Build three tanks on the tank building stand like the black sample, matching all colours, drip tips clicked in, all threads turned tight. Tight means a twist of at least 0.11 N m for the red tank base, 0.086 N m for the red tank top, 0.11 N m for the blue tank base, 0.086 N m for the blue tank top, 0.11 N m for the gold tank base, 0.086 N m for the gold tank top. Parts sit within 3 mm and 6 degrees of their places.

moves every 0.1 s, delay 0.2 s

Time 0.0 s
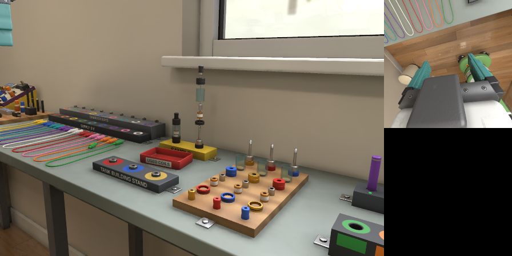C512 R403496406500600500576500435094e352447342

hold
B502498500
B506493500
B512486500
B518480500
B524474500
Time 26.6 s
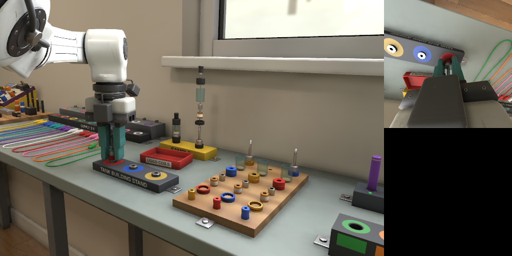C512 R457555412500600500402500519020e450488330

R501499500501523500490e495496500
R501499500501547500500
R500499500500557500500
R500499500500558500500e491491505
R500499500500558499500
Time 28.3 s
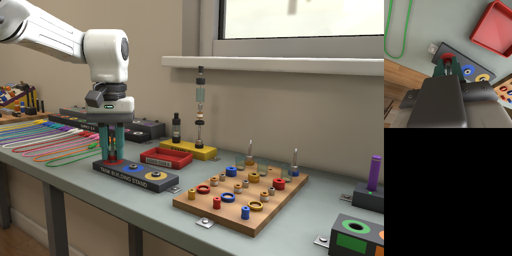C512 R457555412500600500600500491020e441476333

R500499499500558500500
R500499499499558500500e497491504
R500499499499558500500
R500499500500558500500
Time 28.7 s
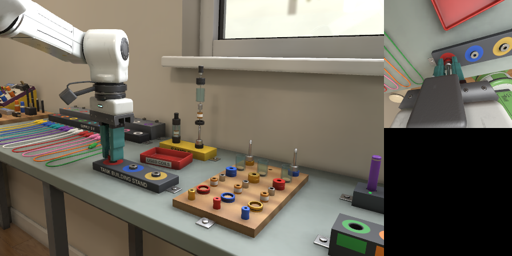C512 R457555412500600500560500420020e439473334

R500499500500557500500
R500499500500557500500e498492504
R500499500500558500500
R500499500499558500500
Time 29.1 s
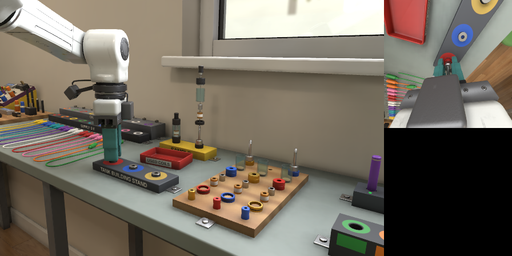C512 R457555412500600500481500402020e438471335

R500499500499558500510
R500499500500558500509
R500499500500554500500e498493504
R500499500499535500500
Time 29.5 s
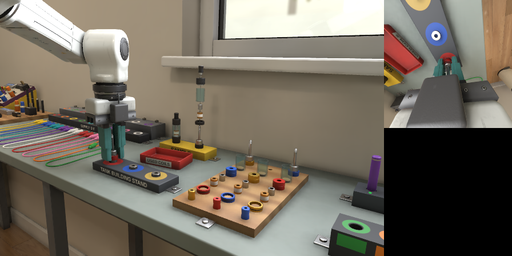C512 R457555412500600500414500449020e437469336

hold
R500500499500502500500
hold
hold
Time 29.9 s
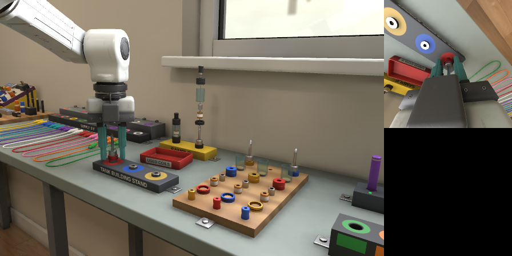C512 R457555412500600500403500477029e437467337

hold
hold
R500499500500477500500
R500499500500454500500
R500500500500443500500
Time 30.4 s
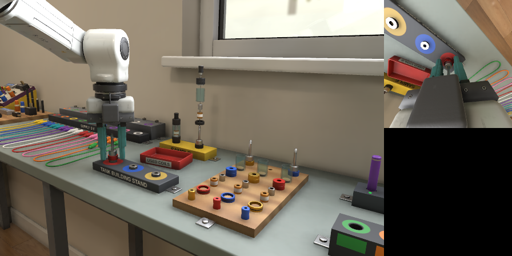C512 R457554412500600500406500466029e437468337

R500500500500442500500e501504498
R500500500500442501500
R500499500500442501500
R501500500500442500500
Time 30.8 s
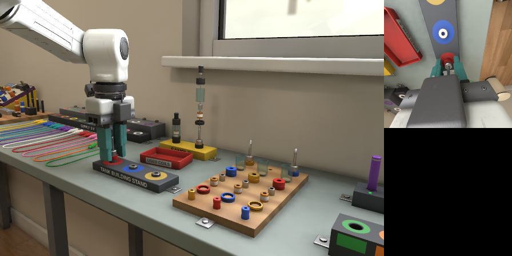C512 R457554412500600500462500408029e438470336

R500500500500442500500e501504497
R499500500500442500500
R500499500500443500500
R500500499500443500500
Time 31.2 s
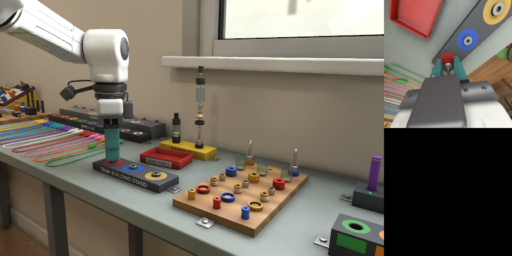C512 R457555412500600500543500410029e439472335

R500499500500442501500e503505498
R500500500500442501500
R501500500500442500484
R501500499500442500500e503507497
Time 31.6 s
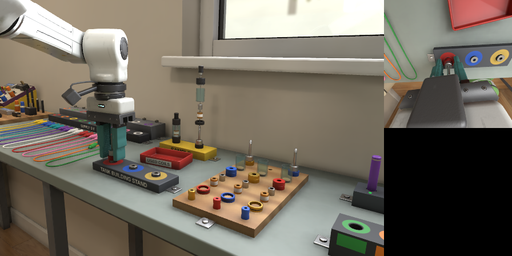C512 R457554412500600500596500471029e440475334

R500499499500446500500
R499499500500466500500
R500500500500487500500
hold
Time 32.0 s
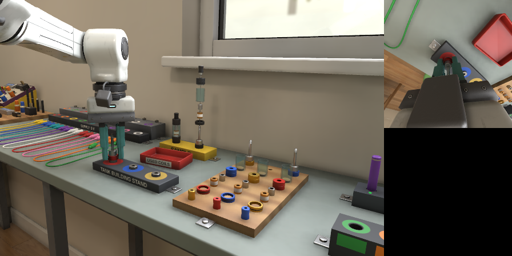C512 R457554412500600500591500540020e441478332

R500500500500500500500
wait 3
R500500500500522500500
R500500500500544500500
R500500500500554500500e496491504
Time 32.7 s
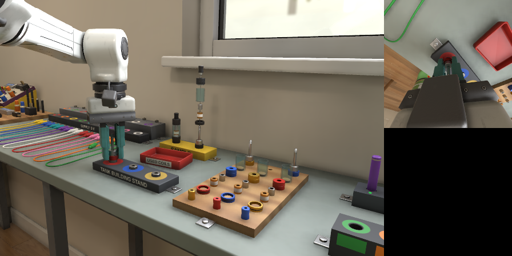C512 R457554412500600500595500532020e441478333

R500500500500554500500
R500500500500554500500
R500500500500555500500
R500500500500555500500e497492504
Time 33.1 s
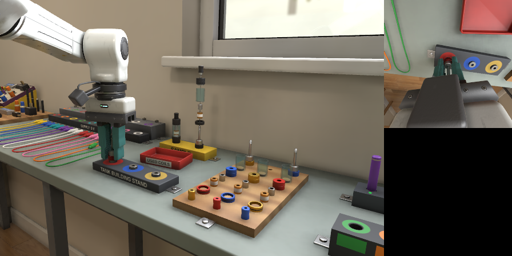C512 R457554412500600500590500456020e440475334

R500500500500555500500
R500500500500555500490
R501500500500555500500
R501500500500554500500
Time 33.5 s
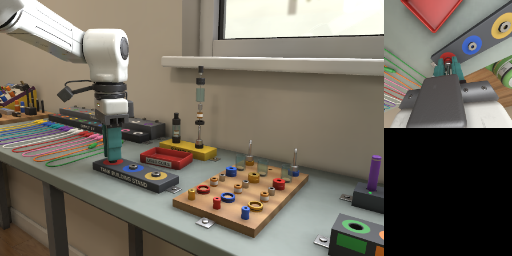C512 R457554412500600500531500405020e439472335

R501500500499554499500e498492504
R500500500499555499500
R500500500500556500500
R500499500501556500500
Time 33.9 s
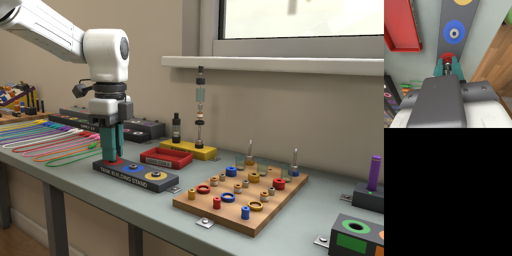C512 R457555412500600500456500410021e438470336

R500499500500552500500
R500499500500534500500e499495503
R500499500
hold
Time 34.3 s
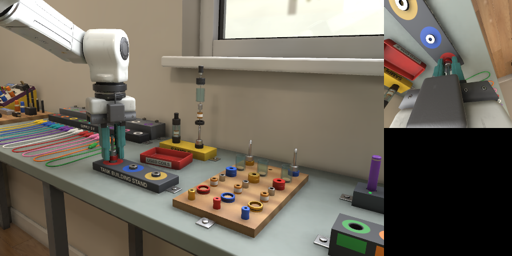C512 R457555412500600500409500458020e437468337

hold
hold
R500499500500514500500
R500499500500525500500
R500499500500520500500
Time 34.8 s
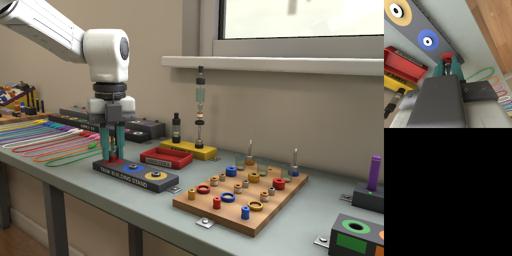C512 R457555412500600500406500466020e437468337

hold
hold
hold
hold
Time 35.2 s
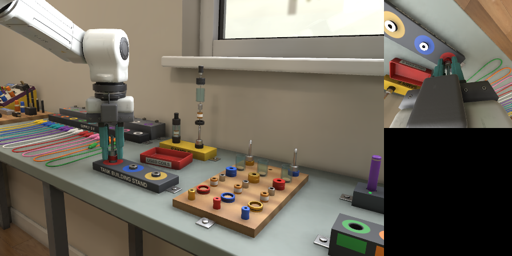C512 R457555412500600500402500482020e437468337

hold
hold
hold
R500499500500501500516
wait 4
R500499499
hold
hold
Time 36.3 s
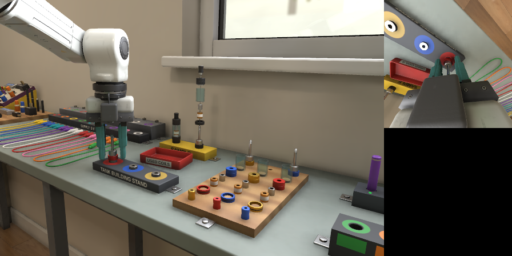C512 R457554412500600500401500483036e437467337

hold
hold
R500489500500479500500
R500477500500457500500e492492499
R500463500500447500500e488486498
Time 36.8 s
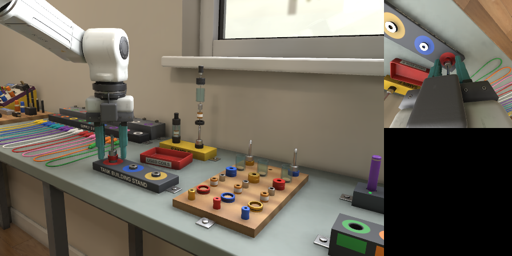C512 R457553412500600500404500473036e436467336

R503456499500446500500e488487497
R517462497500447500500e495495498
R532473495499448500500
R543484493499449500500
